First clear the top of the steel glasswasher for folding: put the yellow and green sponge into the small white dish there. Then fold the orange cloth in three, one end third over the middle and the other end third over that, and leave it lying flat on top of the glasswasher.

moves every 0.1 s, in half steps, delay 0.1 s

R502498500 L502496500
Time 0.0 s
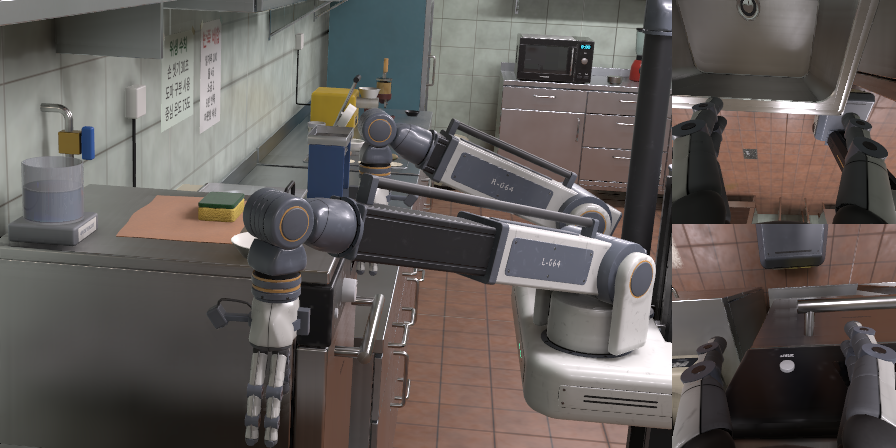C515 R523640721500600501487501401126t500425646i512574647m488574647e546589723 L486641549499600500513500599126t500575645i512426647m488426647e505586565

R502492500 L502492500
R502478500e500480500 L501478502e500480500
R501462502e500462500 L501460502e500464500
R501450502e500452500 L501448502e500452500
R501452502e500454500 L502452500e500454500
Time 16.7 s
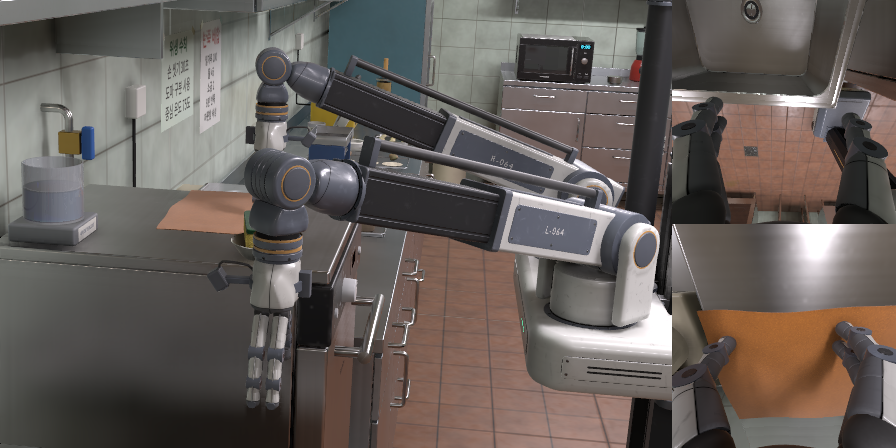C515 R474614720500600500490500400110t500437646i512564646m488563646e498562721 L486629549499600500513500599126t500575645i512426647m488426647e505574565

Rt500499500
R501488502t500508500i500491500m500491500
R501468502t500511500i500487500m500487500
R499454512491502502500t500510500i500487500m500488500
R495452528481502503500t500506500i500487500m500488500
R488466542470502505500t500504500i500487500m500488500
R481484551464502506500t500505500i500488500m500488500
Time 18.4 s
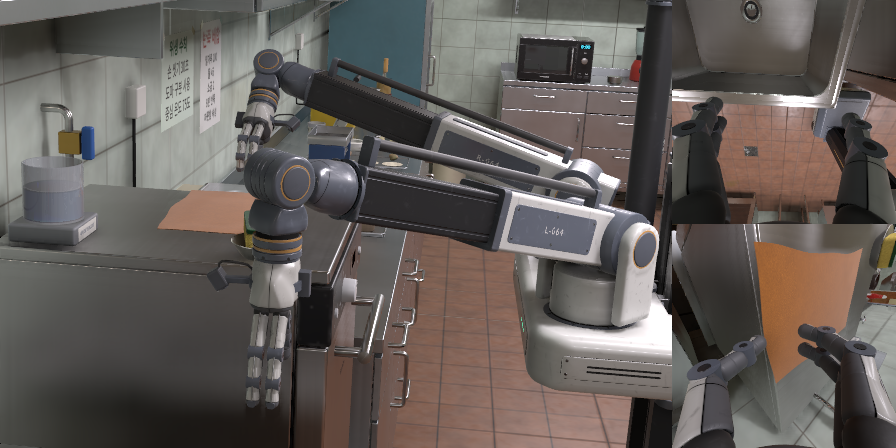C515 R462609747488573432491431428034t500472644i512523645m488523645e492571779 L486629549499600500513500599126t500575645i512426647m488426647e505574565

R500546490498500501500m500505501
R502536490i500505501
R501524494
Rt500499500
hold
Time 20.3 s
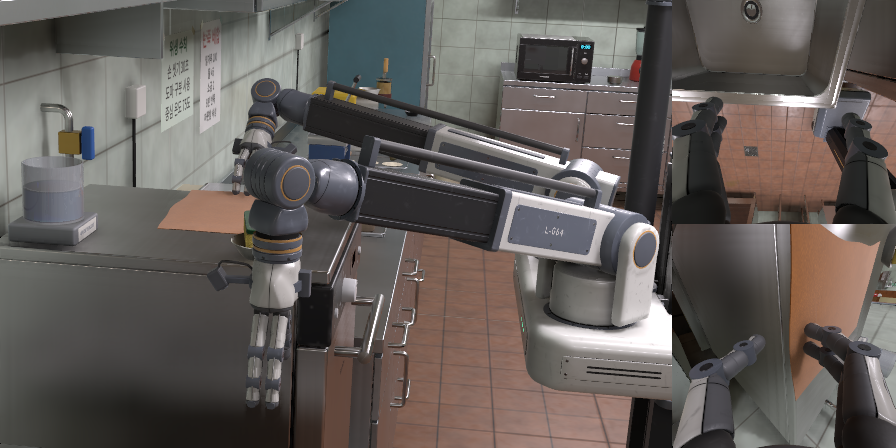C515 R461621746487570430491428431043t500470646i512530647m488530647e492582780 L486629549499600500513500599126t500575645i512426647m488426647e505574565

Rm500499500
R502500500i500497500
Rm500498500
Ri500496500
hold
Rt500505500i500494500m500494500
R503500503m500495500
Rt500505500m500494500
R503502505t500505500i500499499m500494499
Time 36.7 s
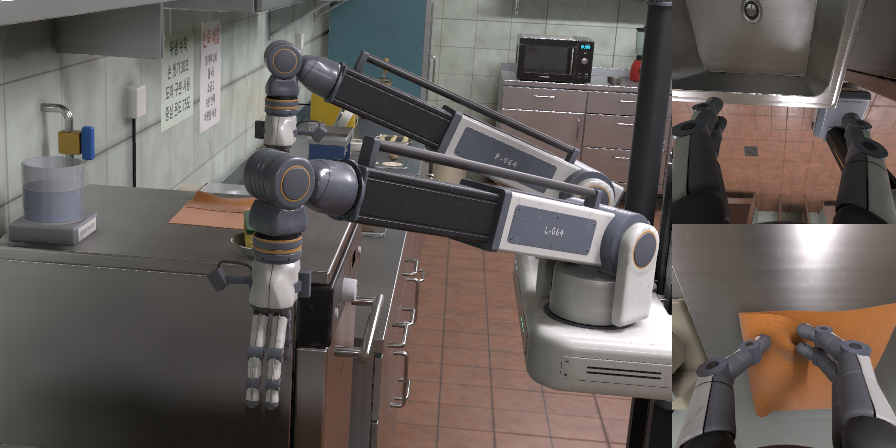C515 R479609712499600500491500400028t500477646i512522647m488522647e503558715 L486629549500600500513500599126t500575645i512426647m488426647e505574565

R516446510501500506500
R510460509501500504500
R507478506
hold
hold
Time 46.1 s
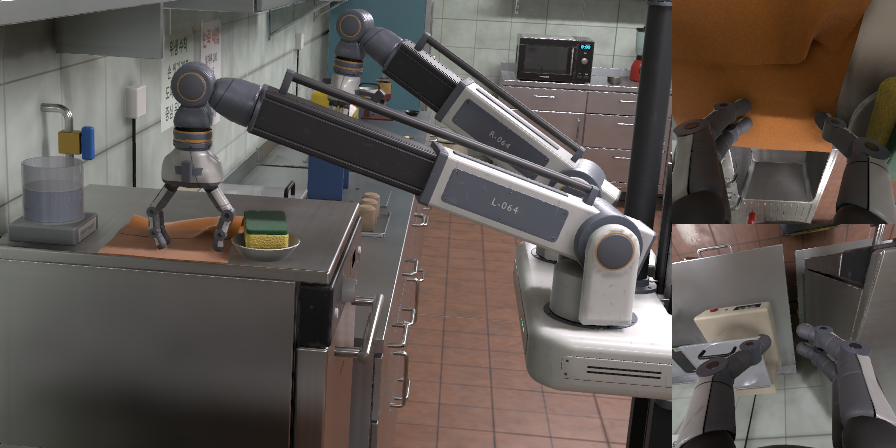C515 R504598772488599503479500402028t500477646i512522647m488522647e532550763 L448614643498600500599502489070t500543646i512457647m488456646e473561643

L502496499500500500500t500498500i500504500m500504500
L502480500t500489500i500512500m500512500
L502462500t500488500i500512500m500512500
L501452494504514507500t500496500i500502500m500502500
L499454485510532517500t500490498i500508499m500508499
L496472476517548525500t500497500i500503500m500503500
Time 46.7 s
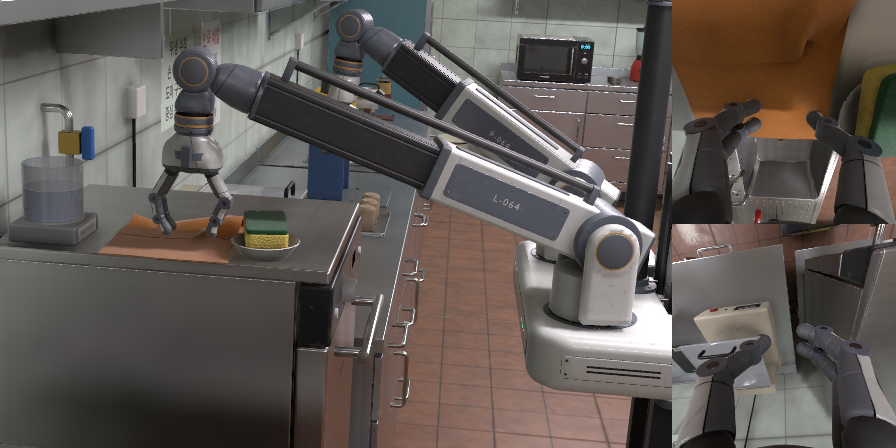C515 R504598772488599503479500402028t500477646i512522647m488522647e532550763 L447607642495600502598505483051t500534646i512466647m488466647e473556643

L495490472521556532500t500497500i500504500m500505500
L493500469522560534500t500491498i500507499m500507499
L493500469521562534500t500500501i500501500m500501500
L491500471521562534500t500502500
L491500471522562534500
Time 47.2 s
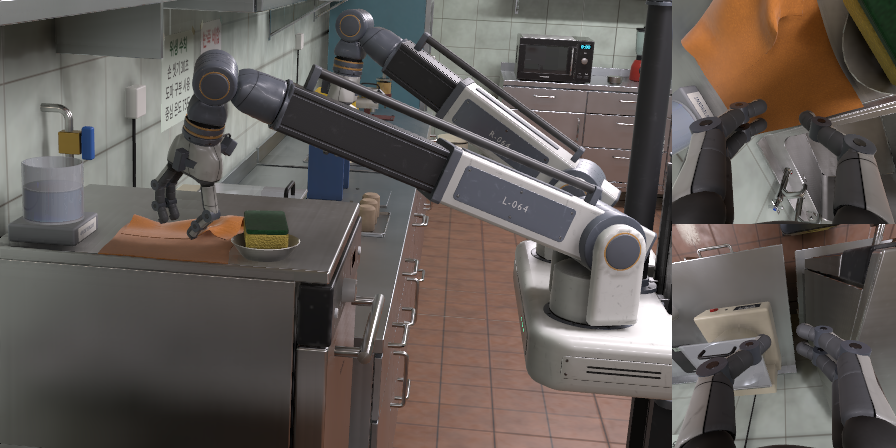C515 R504598772488599503479500402028t500477646i512522647m488522647e532550763 L445605636475593528572537441037t500527645i512473646m488473646e483556625

L491500471522562534500t500502500
L491502469522562534500
L491502471521562534500
L491502471521560534500
L493516480518550529500
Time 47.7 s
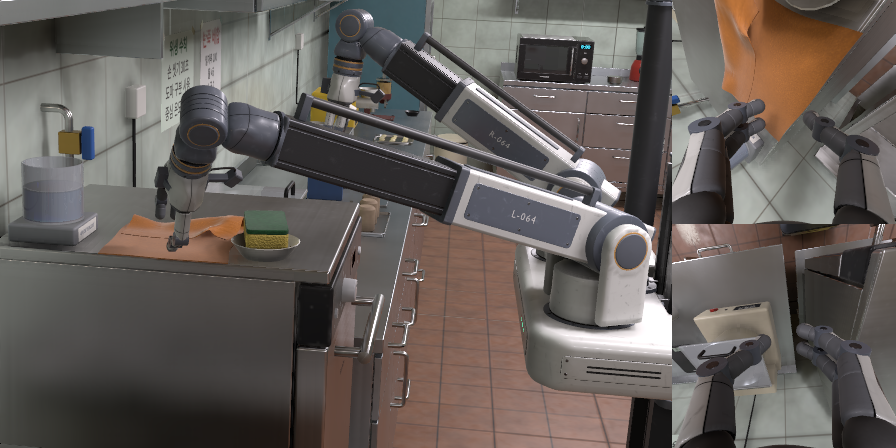C515 R504598772488599503479500402028t500477646i512522647m488522647e532550763 L441606629474576559517564425042t500530645i512471646m488471646e481565603

L494536490513536522500
L500546502507520512500
L502548509
L503542511500502500500
L504532509
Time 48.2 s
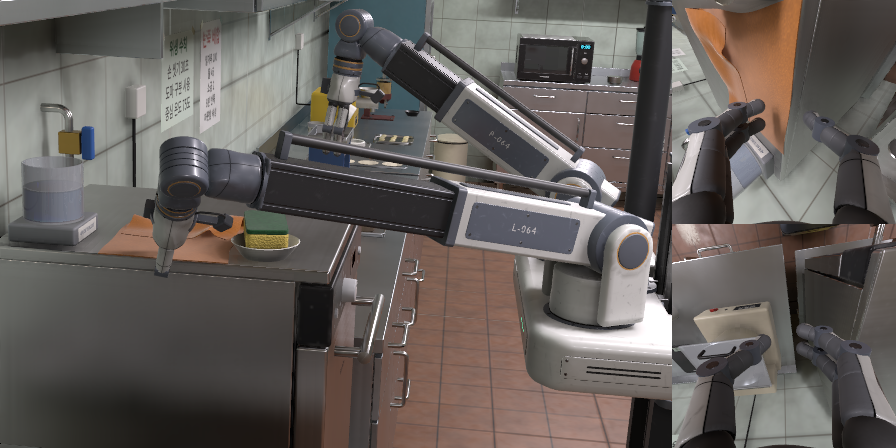C515 R504598772488599503479500402028t500477646i512522647m488522647e532550763 L440616628479567571492571430042t500530645i512471646m488471646e476578594

L503516505
L503504503
hold
hold
hold
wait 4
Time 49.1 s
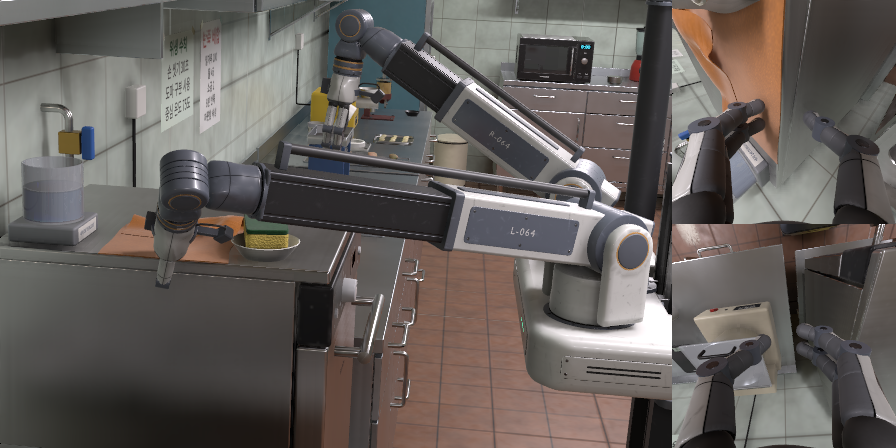C515 R504598772488599503479500402028t500477646i512522647m488522647e532550763 L441619629480568571492571430042t500530645i512471646m488471646e477582595

hold
L501498496
L501500494
hold
L502502499
hold
Li500502500
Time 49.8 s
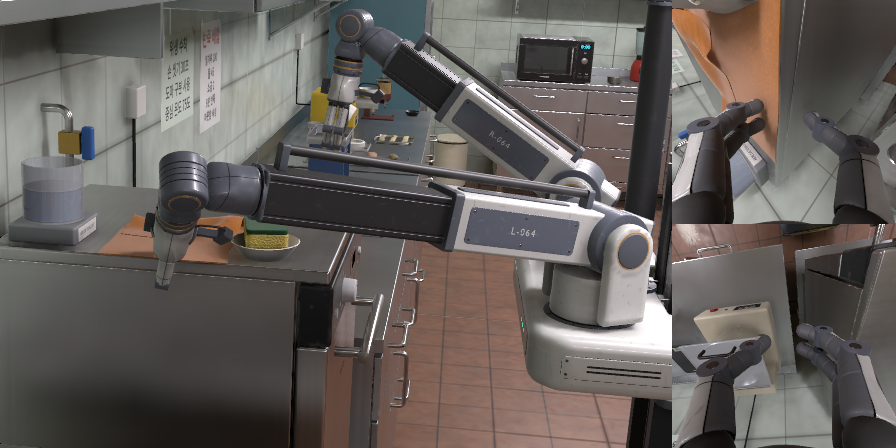C515 R504598772488599503479500402028t500477646i512522647m488522647e532550763 L440620628480568571492571430043t500530645i512470646m488471646e476582594

L502498500
Li500503500
Li500504500
hold
Lt500495500i500506500m500504500
L502498499
L501500496t500495500m500504500
L501500496t500495500i500501499m500504500
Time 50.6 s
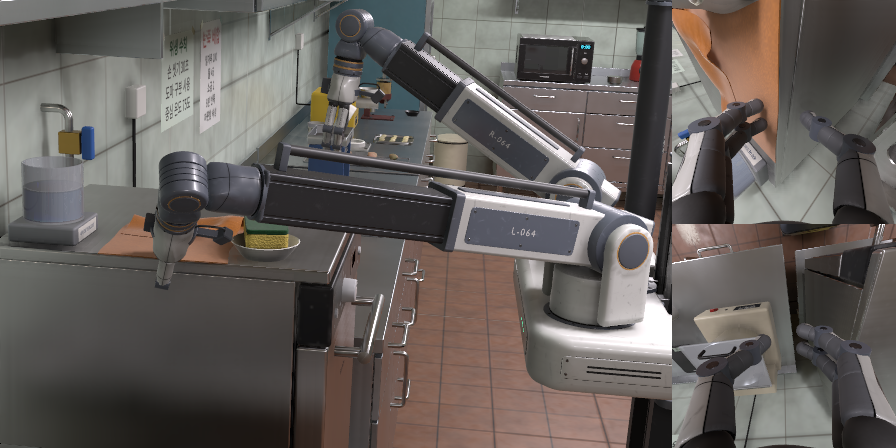C515 R504598772488599503479500402028t500477646i512522647m488522647e532550763 L440620628480568571492571430037t500526645i512470647m488474646e476582594

L501500496t500495500m500504500
L501498496t500495500m500504500
L501498494t500495500i500501500m500505500
Lt500495500i500500501
L501498496t500496500i500499500m500505500
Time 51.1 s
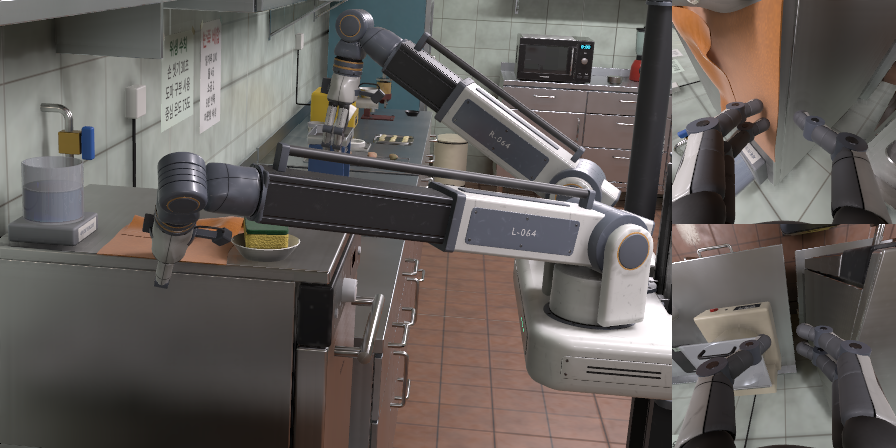C515 R504598772488599503479500402028t500477646i512522647m488522647e532550763 L440620627480568571492571430028t500518645i512469647m488476647e476582593

L501500496t500496500i500500499m500506500
L501500494t500496500i500500499m500501499
Lt500496500
Lt500496500m500502499
L502498500t500496500m500502499
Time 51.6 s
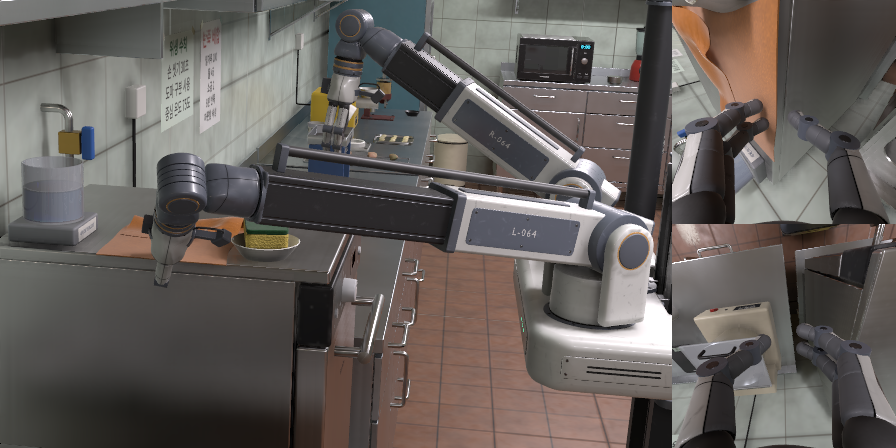C515 R504598772488599503479500402028t500477646i512522647m488522647e532550763 L440620626480568571492571430023t500512645i512469646m488475647e476582592

Lt500496500i500499500m500501499
Lt500496500
Lt500496500
Lt500496500m500500501
Lt500495500m500499500
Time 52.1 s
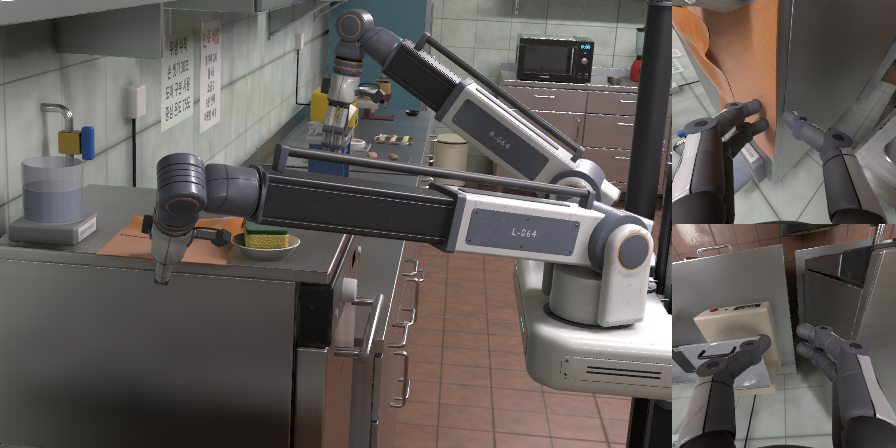C515 R504598772488599503479500402028t500477646i512522647m488522647e532550763 L440620626480568571492571430017t500506645i512468646m488475646e476582592

Lt500497500m500501500
Lt500495498i500505500m500506499
Lt500498500i500502501m500503500
Li500504501m500505500
Li500505500m500505500
L502496500m500506500
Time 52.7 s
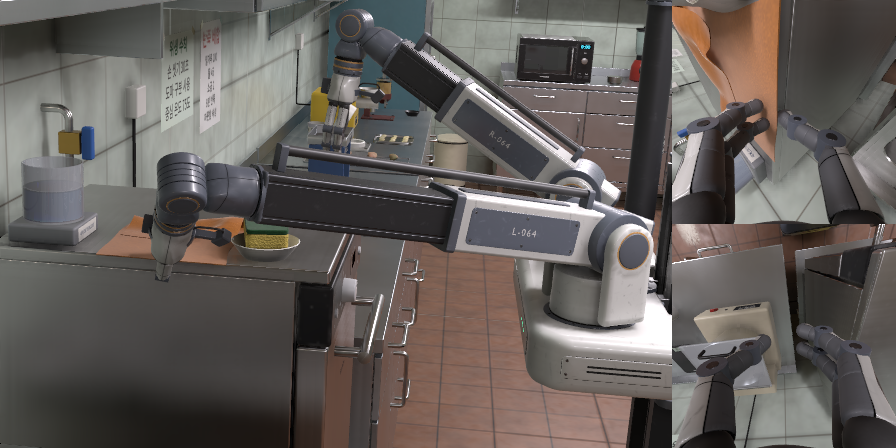C515 R504598772488599503479500402028t500477646i512522647m488522647e532550763 L440620626480568571492571430011t500501645i512470647m488476647e476582592

L502494500i500506499m500506499
L502492500i500506500m500507499
L502490500i500505500m500507499
L502490500i500505500
L502488500i500505500m500506500
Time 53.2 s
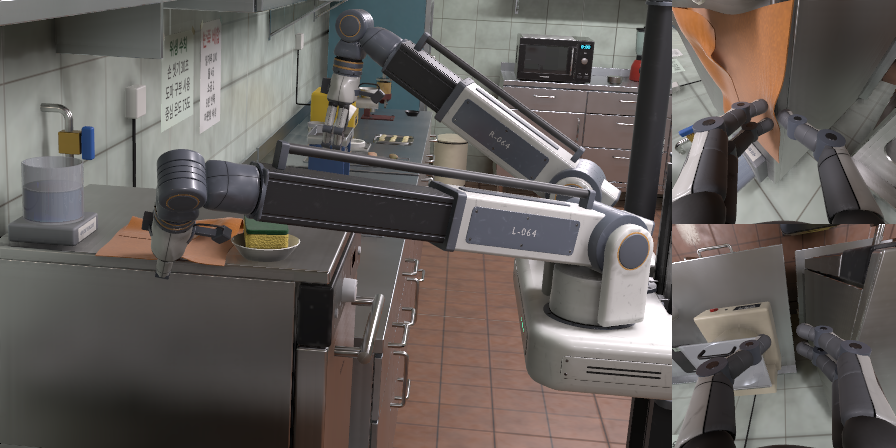C515 R504598772488599503479500402028t500477646i512522647m488522647e532550763 L440618626480568571492571430006t500501646i512475647m488482647e476581592

L502486500496500501500i500505500m500505500
L503484503489500502500i500505500m500506500
L502482507481500502500i500506500m500506500
L503482513472500504500i500506500m500507499
L504482516466500504500i500506500m500507499
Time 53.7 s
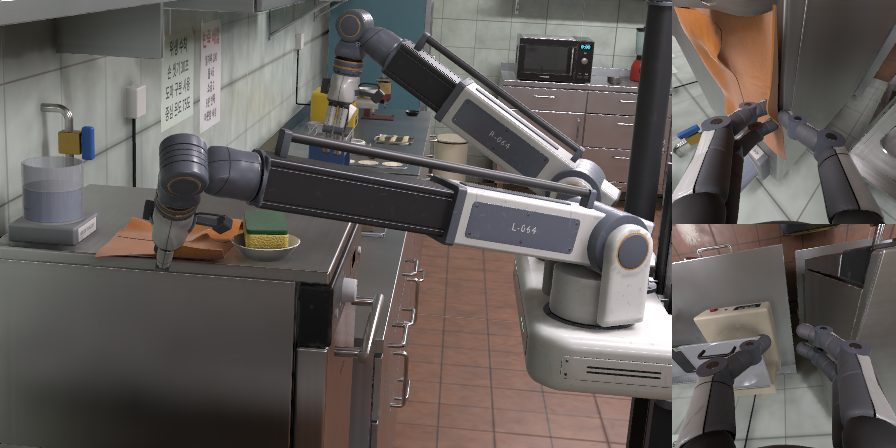C515 R504598772488599503479500402028t500477646i512522647m488522647e532550763 L440616626479572566491566425000t500502646i512482647m488488648e476576595

L504484516462500505500i500506500m500508499
L503482515462500505500i500506500m500508499
L504482516462500505500i500507499m500509498
L505484514462500505500i500507499m500504498
L504484516462500505500i500507499
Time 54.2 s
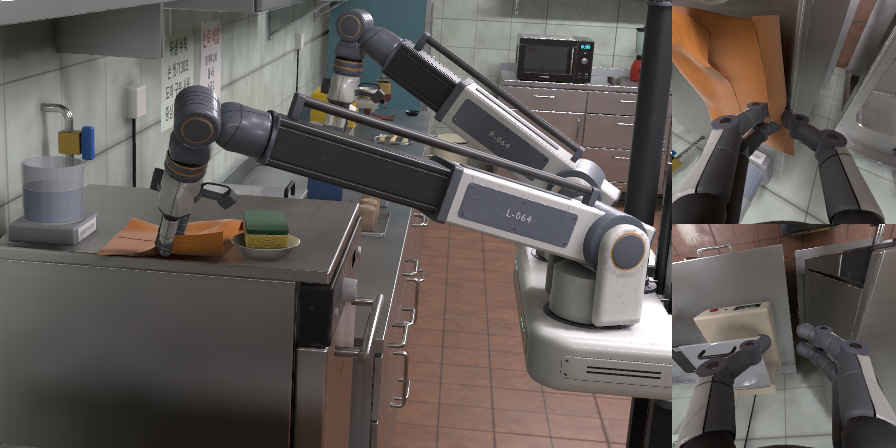C515 R504598772488599503479500402028t500477646i512522647m488522647e532550763 L440612629476589539489537408000t500504647i512489648m488492649e479565612

L504484516462500505500i500507499
L504484516462500505500i500508499
L504486517462500505500t500495498i500505498m500505498
L503490519462500505500t500485492i500512494m500513494
L503490519462500503500t500476486i500519490m500520490
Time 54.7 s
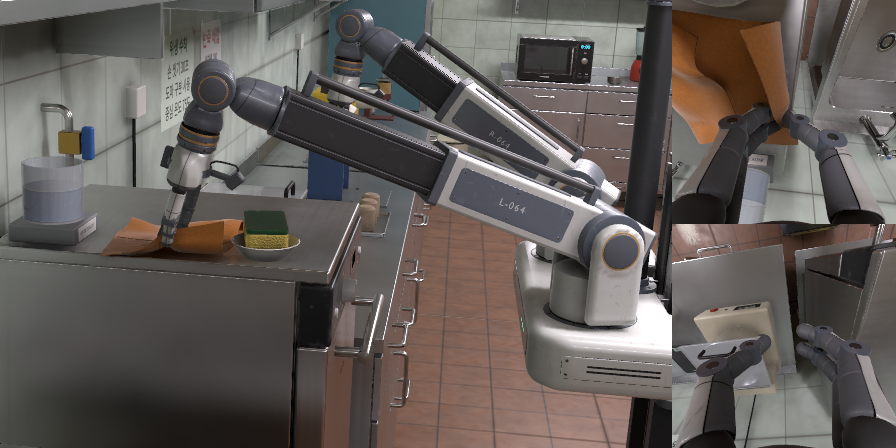C515 R504598772488599503479500402028t500477646i512522647m488522647e532550763 L441609633472596507488504401000t500505647i512493648m488492648e482559631

L505490520462500503500t500472482i500522488m500524488
L505490520464500506500
L505492520462500505500m500523488
L503492519462500505500
L503492519464500506500
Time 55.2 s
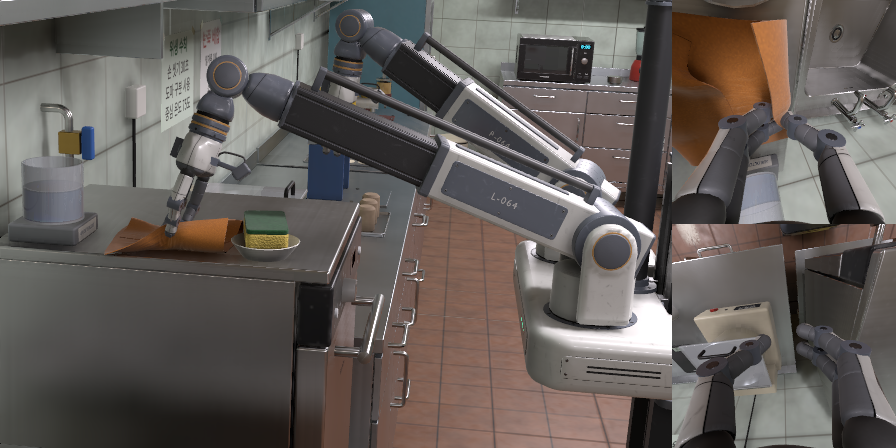C515 R504598772488599503479500402028t500477646i512522647m488522647e532550763 L441607637468591475489470405000t500501645i512495647m488493647e485560652

L504492516468500505500
L505494514472500504500
L503496511477500503500
L504496507483500502500
L503496505489500502500
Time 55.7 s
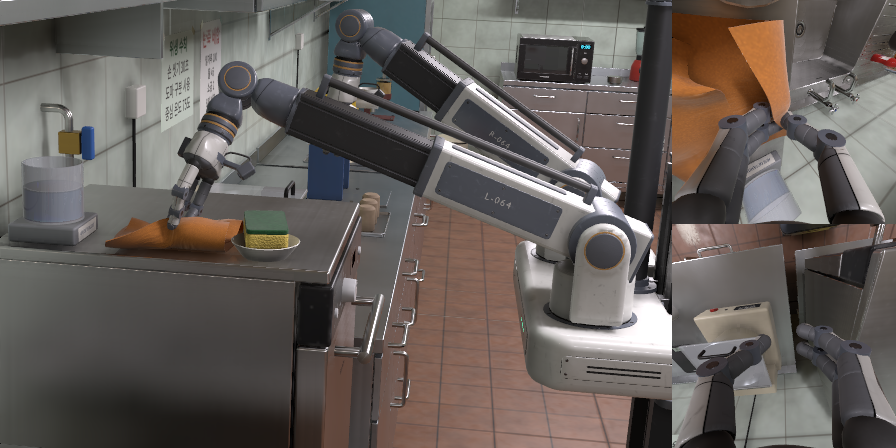C515 R504598772488599503479500402028t500477646i512522647m488522647e532550763 L442606641465580451490445417000t500501645i512495647m488493648e487565667

hold
Lt500476484
hold
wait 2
L504494509498506501500
L508492518495512505500
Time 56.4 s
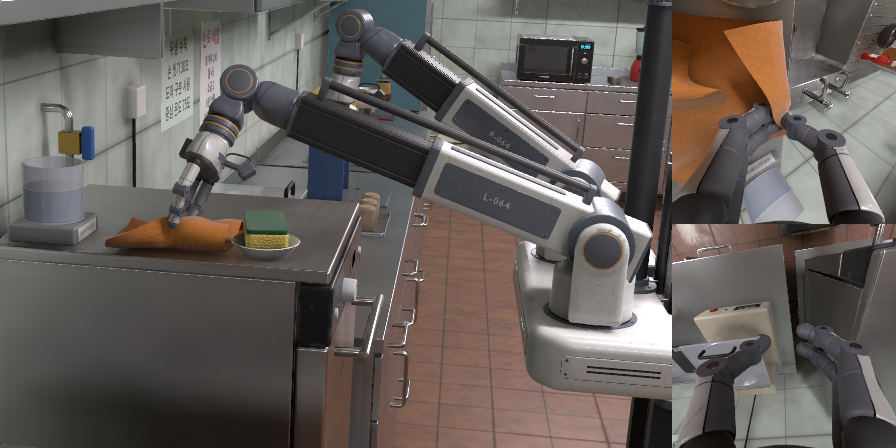C515 R504598772488599503479500402028t500477646i512522647m488522647e532550763 L442606641465577447490441420000t500501645i512495647m488493648e487566669

L510490525494516507500
L510490525494516507500
L508490525492518506500
L508490525492518506500
L510490525492518506500
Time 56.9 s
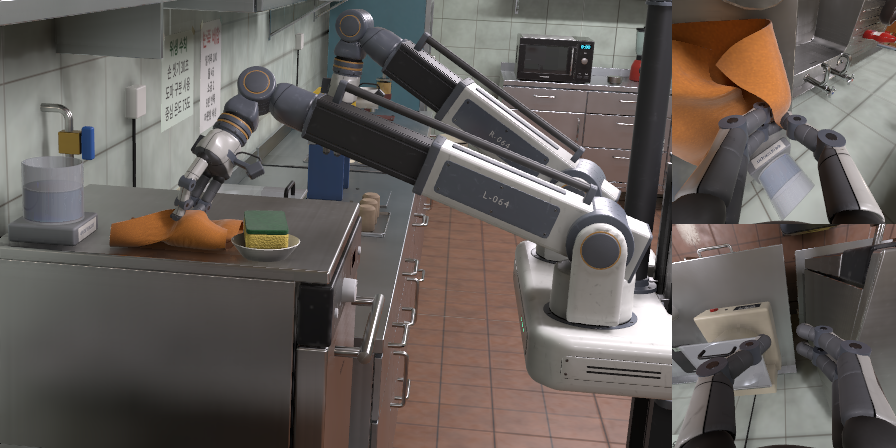C515 R504598772488599503479500402028t500477646i512522647m488522647e532550763 L443604647454572448483436425000t500500645i512495647m488493648e495567673

L509490523494516507500
L507492520495514505500
L506492516497510503500
L504494509498506501500
hold
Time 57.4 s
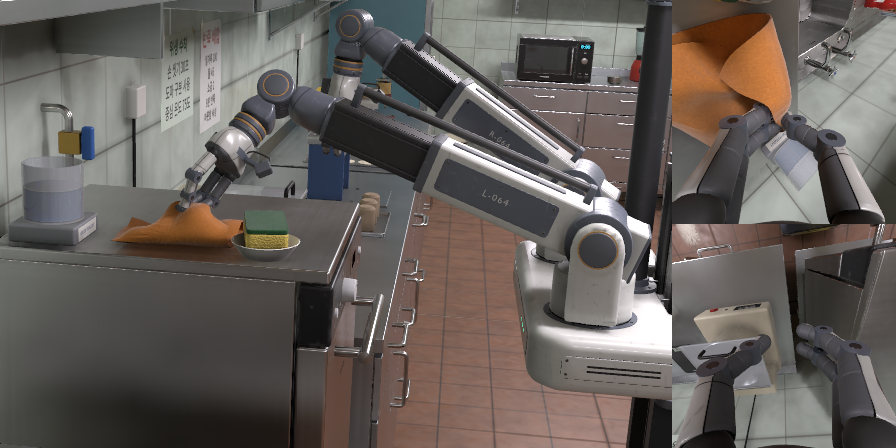C515 R504598772488599503479500402028t500477646i512522647m488522647e532550763 L444602653444567452477431431000t500500645i512495647m488493648e502569676

hold
hold
hold
hold
L503498497
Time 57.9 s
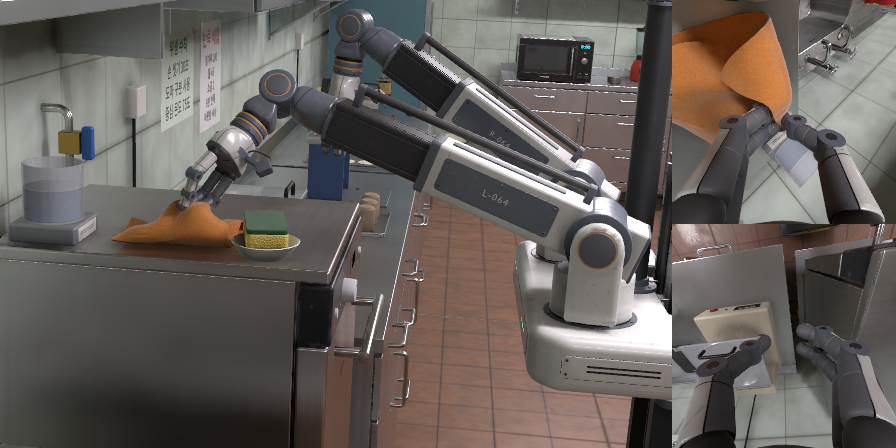C515 R504598772488599503479500402028t500477646i512522647m488522647e532550763 L444602653444567452476431432000t500500645i512495647m488493648e502569677

hold
hold
hold
hold
hold
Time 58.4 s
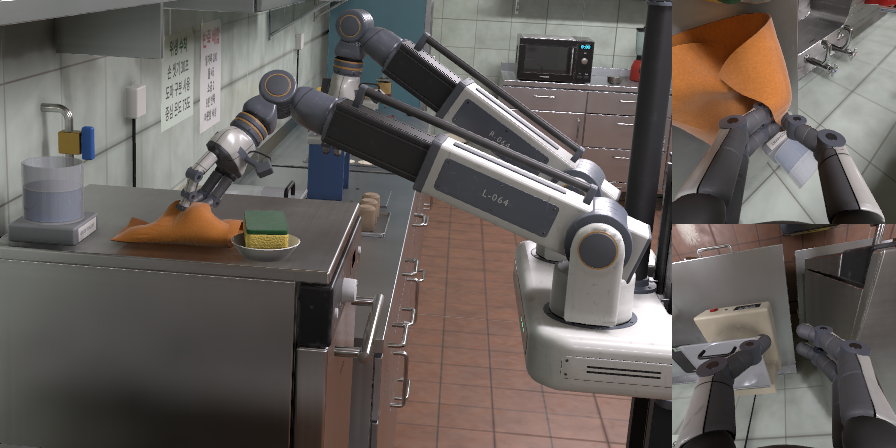C515 R504598772488599503479500402028t500477646i512522647m488522647e532550763 L445602653444567452476431432000t500500645i512495647m488493648e502569676

hold
L500500508500494498500
L499500520500486498500
L499502529499482496500
L501502529499482496500
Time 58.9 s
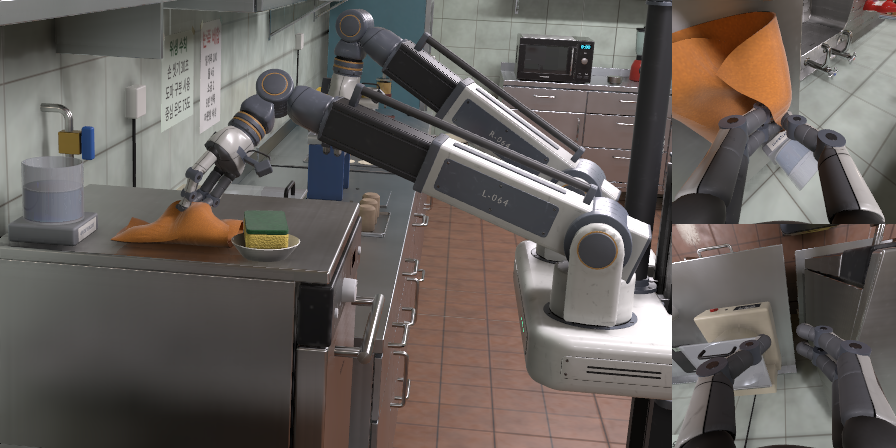C515 R504598772488599503479500402028t500477646i512522647m488522647e532550763 L444602655447568449479431431000t500500645i512495647m488493648e500569679

L502502527499482496500
L500502527499482494500
L501502523499484494500
L500500516501488496500
L502498509500492500500
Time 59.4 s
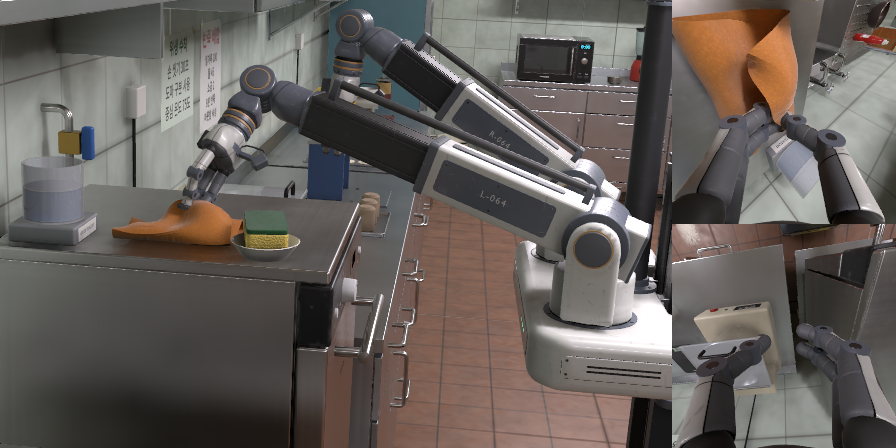C515 R504598772488599503479500402028t500477646i512522647m488522647e532550763 L444604662459570441487432428000t500500645i512495647m488493648e492568689

R502496499
hold
hold
L502496509502498499500
L503496515503494497500
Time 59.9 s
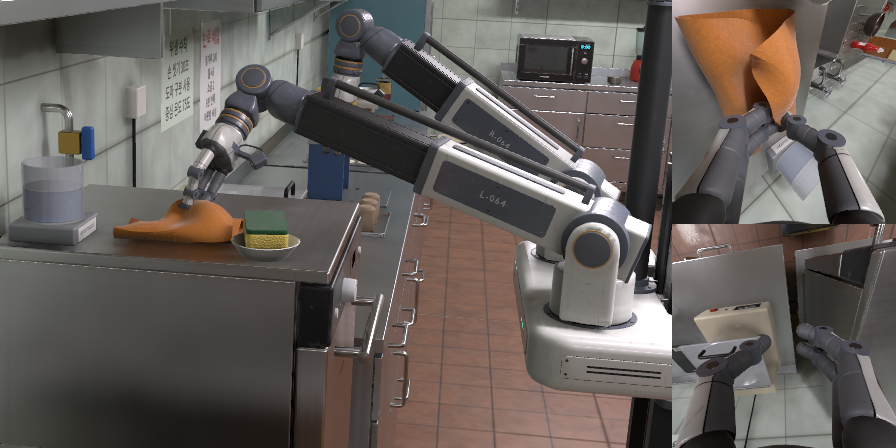C515 R504598772488599503479500402028t500477646i512522647m488522647e532550763 L444604663461570440489431428000t500500645i512495647m488493648e491568691

L503502513503494497500
L501510504502494499500
L501516496
L500516492
hold
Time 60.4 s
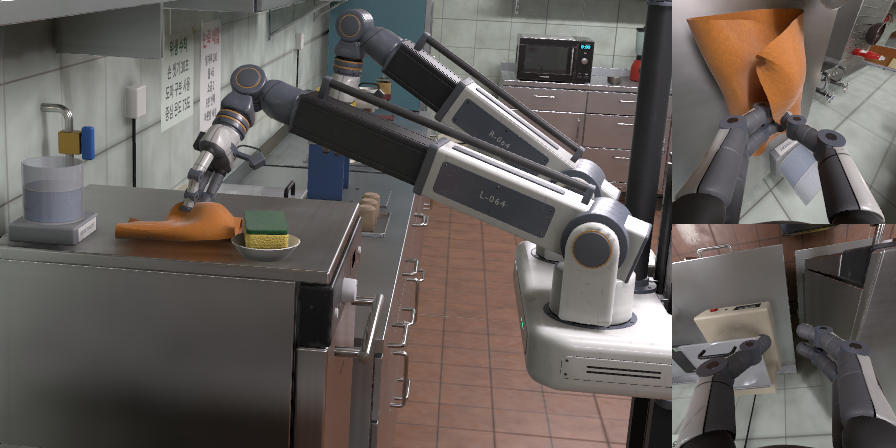C515 R504598772488599503479500402028t500477646i512522647m488522647e532550763 L444606665465572440491433426000t500500645i512495647m488493648e489569693

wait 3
L502498499
hold
hold
Lt500481488i500516491m500519490
L502496500t500498496i500502496m500505495
Lt500517500i500487499m500490498
Lt500522501i500483500m500485499
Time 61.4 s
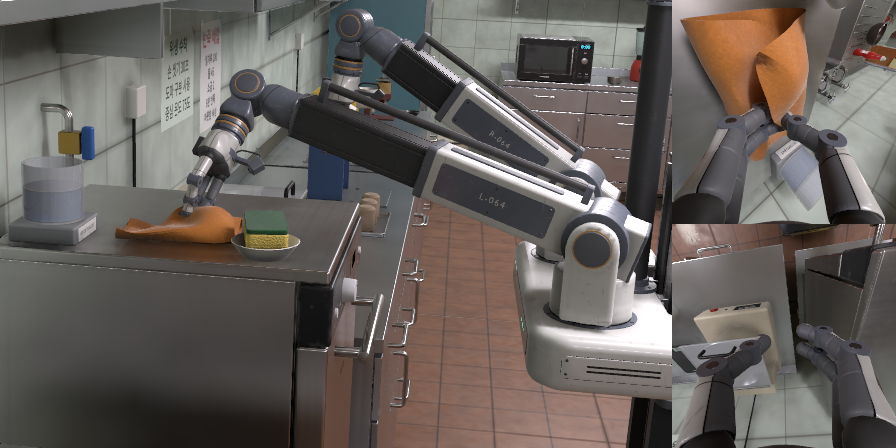C515 R504598772488599503479500402028t500477646i512522647m488522647e532550763 L444607665465572440491433426000t500501643i512494646m488492646e489570693

Lt500523502i500483501m500484501
Lt500511501i500491501m500491501
Lt500503500i500497500m500497500
Lt500499500
L502496499m500501500
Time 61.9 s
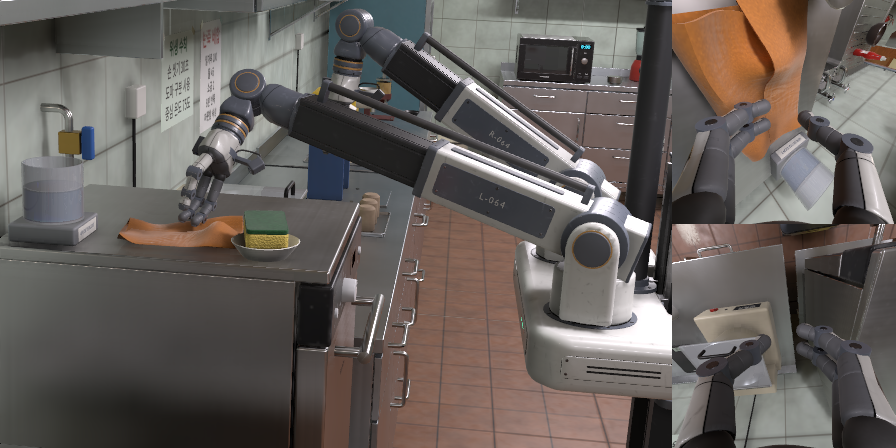C515 R504598772488599503479500402028t500477646i512522647m488522647e532550763 L444607665465572440491433426029t500524645i512478646m488477646e488570693

hold
L502492507
L505488520
L505480528507500498500
L505472528518498492500
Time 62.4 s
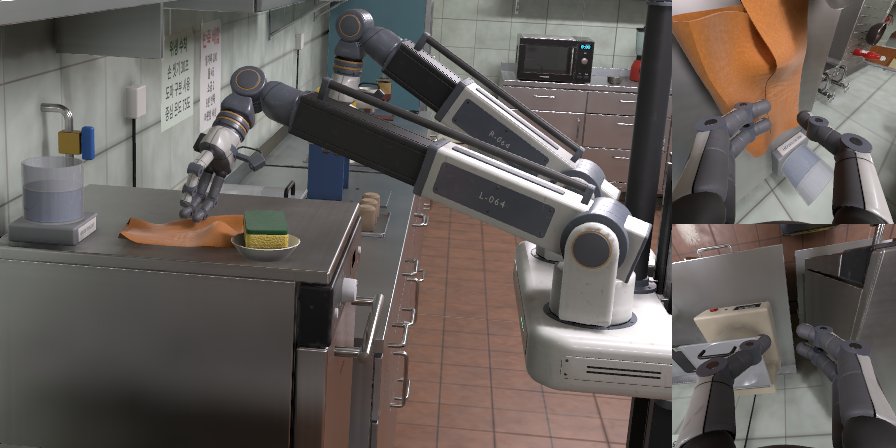C515 R504598772488599503479500402028t500477646i512522647m488522647e532550763 L444606667465572440491434426028t500523645i512478646m488478646e489569694

L503466519532494487500
L502464509543492484500
L512464495548492481500
L529468484549494477500
L544472480543494477500
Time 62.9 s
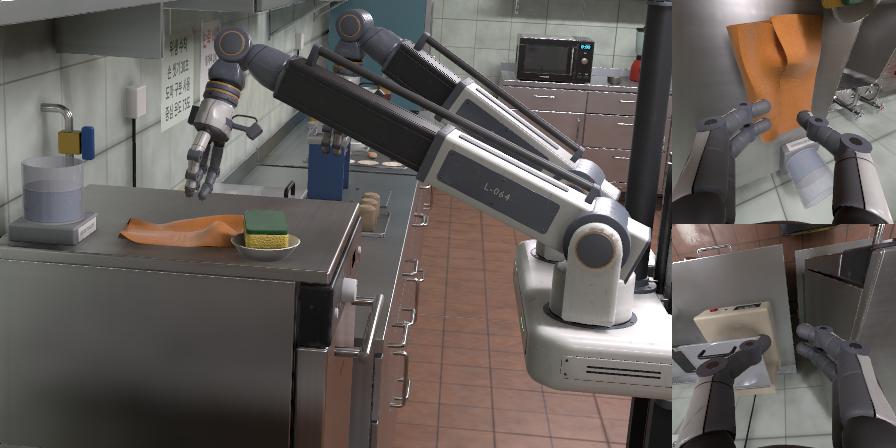C515 R504598772488599503479500402028t500477646i512522647m488522647e532550763 L446598671479592466488463408028t500523645i512478646m488478646e482553687

L551478477534496478500
L546484480525496481500
L535488484517498488500
L521492491510498492500
L510496494
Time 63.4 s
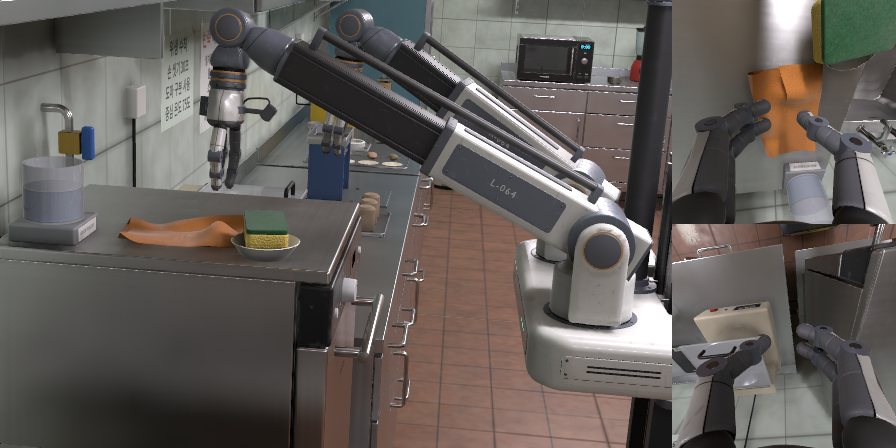C515 R504598772488599503479500402028t500477646i512522647m488522647e532550763 L457595667494599489487489401028t500523645i512478646m488478646e483545670

hold
hold
L500498498
L490504483501500502500
L477512468505500503500
L468520453509500506500
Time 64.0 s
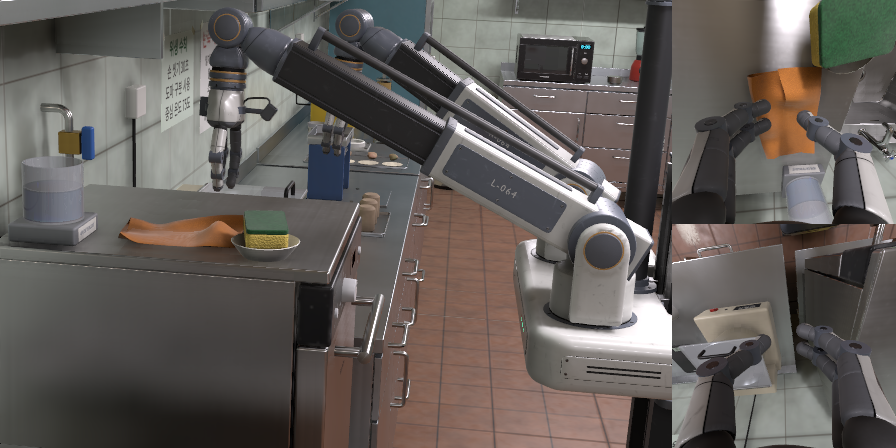C515 R504598772488599503479500402028t500477646i512522647m488522647e532550763 L456595665495599491488490401028t500523645i512478646m488478646e482545667

L462524443509500506500
L459526441509502506500
L458524442509502506500
L465528450509500506500
L474532463507500506500
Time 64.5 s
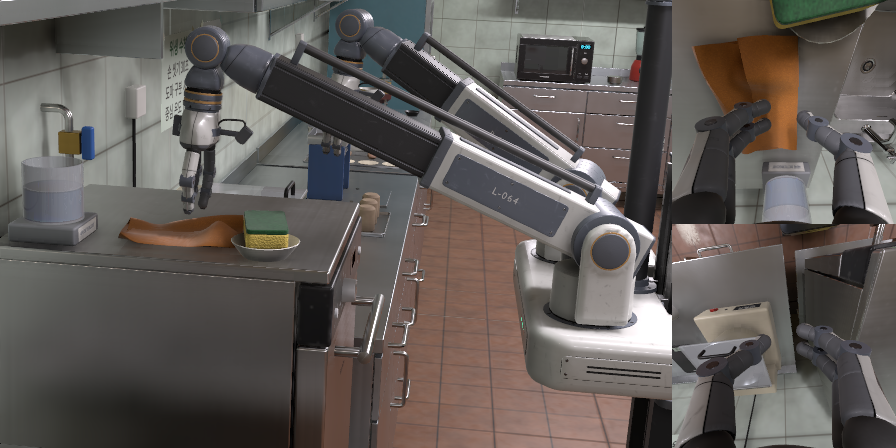C515 R504598772488599503479500402028t500477646i512522647m488522647e532550763 L446602652490600499487497401028t500523645i512478646m488478646e475550652

L487532478
L497532495
L504522509
L505512520
L506504524
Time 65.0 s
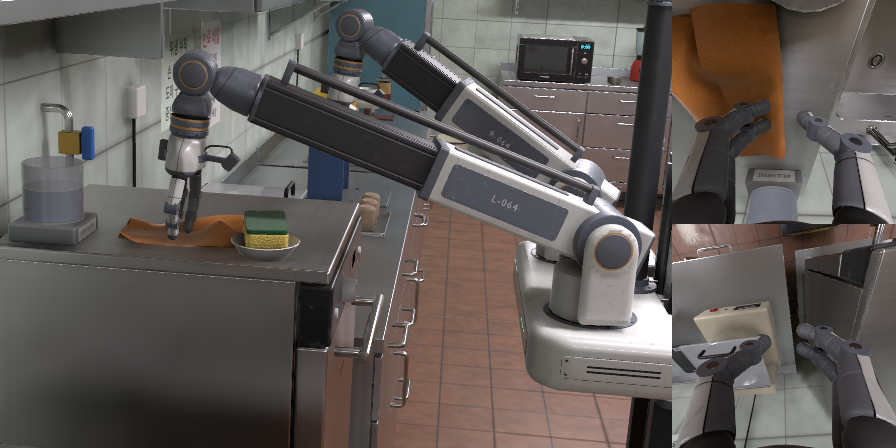C515 R504598772488599503479500402028t500477646i512522647m488522647e532550763 L442610647488599502487500401028t500523645i512478646m488478646e473558646

L506502526
L506500524
L504498524
L504498524
L505498522
